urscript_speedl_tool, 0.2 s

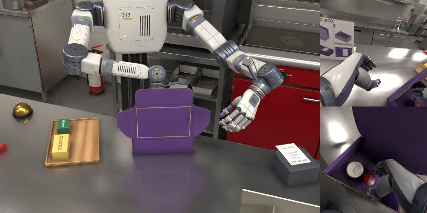R 10 866 1268, -1 98 17, 7 17 -98, 52, tips 15 13 124, 21 80 126, 4 80 125, -12 80 122, -27 82 109. L 220 708 1094, -71 69 10, 14 0 99, 40, tips 15 -19 124, 21 -74 125, 3 -74 125, -12 -75 122, -27 -77 110. Camera 921, 0 52 86, 100 -1 0

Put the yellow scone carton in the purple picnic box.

speedl(in_tool([0.000, -0.029, -0.170, 0.00, 0.00, 0.00]), a=5) # right
rq_move(118) # right
set_thumb([0.000, 0.000, 0.000]) # right
set_index([0.000, 0.000, 0.000]) # right
set_middle([0.000, 0.000, 0.000]) # right
set_ring([0.000, 0.000, 0.000]) # right
set_little([0.000, 0.000, 0.000]) # right
speedl(in_tool([0.000, 0.000, 0.000, 0.00, 0.00, 0.00]), a=5) # left
rq_move(148) # left
set_thumb([0.000, 0.000, 0.000]) # left
set_index([0.000, 0.000, 0.000]) # left
set_middle([0.000, 0.000, 0.000]) # left
set_ring([0.000, 0.000, 0.000]) # left
set_little([0.000, 0.000, 0.000]) # left
